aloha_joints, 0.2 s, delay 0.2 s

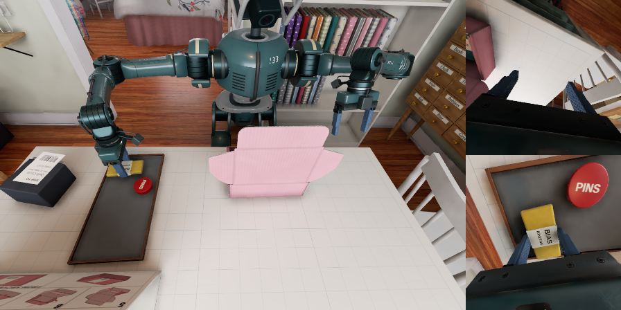R joints 101 78 -96 95 93 -94 101, 422 -462 27, -1 0 -100, 100 10 -1, 53. L joints 110 69 -82 128 93 -98 66, 392 277 142, 35 5 -94, -13 99 0, 95. Torso joints 266. Base. Camera 892 -151 584, -67 7 -74, 7 100 3
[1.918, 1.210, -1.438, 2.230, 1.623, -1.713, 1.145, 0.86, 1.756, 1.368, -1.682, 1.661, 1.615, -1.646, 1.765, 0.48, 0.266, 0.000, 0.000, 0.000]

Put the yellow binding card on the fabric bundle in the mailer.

[1.918, 1.210, -1.438, 2.229, 1.623, -1.713, 1.144, 0.86, 1.901, 1.293, -1.627, 1.645, 1.681, -1.839, 1.767, 0.40, 0.266, 0.000, 0.000, 0.000]
